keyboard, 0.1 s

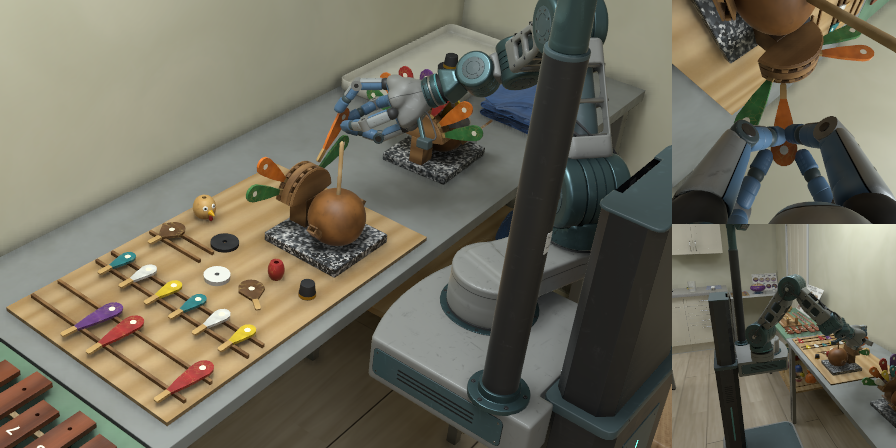R 79 908 1696, -86 49 11, -46 -86 20, 23, tips 0 -9 156, 13 0 156, 0 33 157, -32 0 157. Base. Camera 1114, 3 56 83, 100 -6 0

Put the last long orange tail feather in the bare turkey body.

> a1 s1 x15
